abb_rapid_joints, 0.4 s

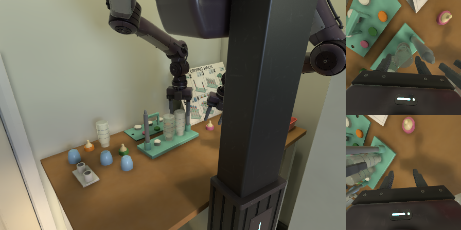R joints -38 14 1 111 -32 -52 74, 283 -208 116, 24 17 -96, -55 -79 -28, 53. L joints 63 -13 -111 53 -63 -12 117, 397 -103 132, -1 0 -100, -66 -75 0, 66. Torso joints 945. Base. Camera -421 394 556, 79 -45 -41, -50 -87 -1
T_ROB_R: MoveAbsJ [-38.1,14.0,1.4,111.5,-31.7,-52.1,73.9], vmax, fine, tool0;
T_ROB_R: g_MoveTo 53.5;
T_ROB_L: MoveAbsJ [63.1,-12.6,-111.5,53.4,-62.5,-12.2,116.7], vmax, fine, tool0;
T_ROB_L: g_MoveTo 66.0;
Set_torso [945.3];
Set_base [0.0,0.0,0.0];

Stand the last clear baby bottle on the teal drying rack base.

T_ROB_L: MoveAbsJ [67.5,-7.4,-107.0,63.2,-67.7,-13.6,121.2], vmax, fine, tool0;
Set_base [-0.2,0.2,0.0];
